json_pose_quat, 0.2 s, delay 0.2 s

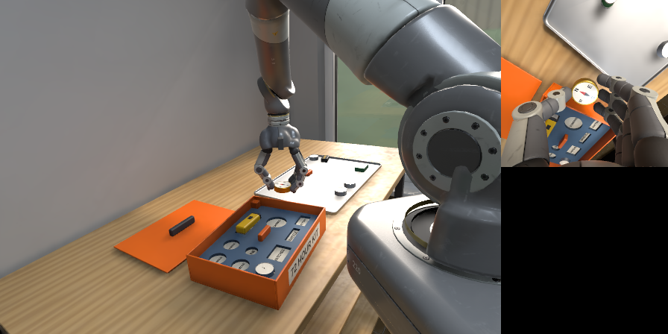R 103 -608 99, 0 -1 -100, -98 21 0, 46, tips 0 -35 176, 30 30 178, 0 35 179, -30 30 178. Base. Camera 315 243 484, -13 -93 -35, -98 18 -9
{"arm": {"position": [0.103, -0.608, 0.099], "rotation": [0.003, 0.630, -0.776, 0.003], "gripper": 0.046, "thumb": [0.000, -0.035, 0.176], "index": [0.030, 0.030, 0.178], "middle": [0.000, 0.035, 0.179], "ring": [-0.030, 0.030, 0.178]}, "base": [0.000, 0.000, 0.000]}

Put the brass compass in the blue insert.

{"arm": {"position": [0.140, -0.526, 0.122], "rotation": [0.000, 0.707, -0.707, 0.000], "gripper": 0.031, "thumb": [0.000, -0.033, 0.176], "index": [0.030, 0.031, 0.178], "middle": [0.000, 0.029, 0.178], "ring": [-0.030, 0.031, 0.178]}}
